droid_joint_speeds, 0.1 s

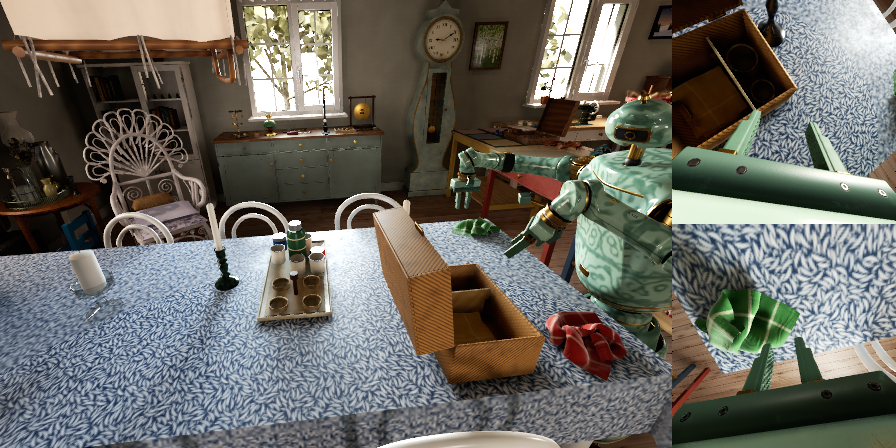R joints 96 51 -69 101 133 -130 -9, 544 -280 124, 0 0 -100, 97 24 0, 28. L joints 115 70 -79 126 117 -89 55, 514 246 222, 44 -29 -85, -49 -87 4, 60. Torso joints 182. Base. Camera 857 1073 683, 16 -88 -44, -99 -17 -3

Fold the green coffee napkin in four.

[-0.22, -0.06, 0.14, -0.01, -0.14, -0.02, -0.64, 0.74, -0.24, 0.05, 0.12, 0.18, -0.21, 0.55, -0.48, 0.46, 0.000, 0.000, 0.000, 0.00]
